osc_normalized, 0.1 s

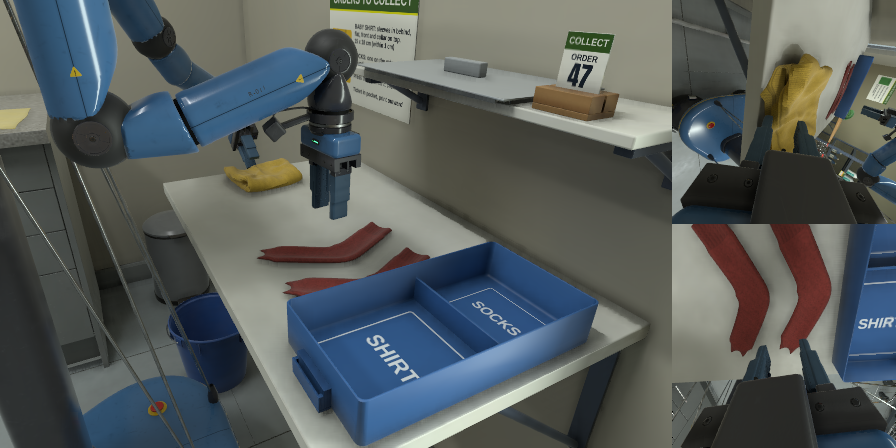R 386 -254 957, 0 0 -100, 12 -99 0, 41. L 447 328 852, 3 -82 -58, 3 -58 82, 31. Base. Camera 73 -860 1257, 43 79 -44, 88 -47 1

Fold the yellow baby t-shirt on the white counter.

[-0.002, -0.013, -0.001, 0.000, 0.000, 0.000, 0.13, 0.000, -0.015, 0.000, 0.000, 0.000, 0.000, 0.34, 0.000, 0.000, 0.000]
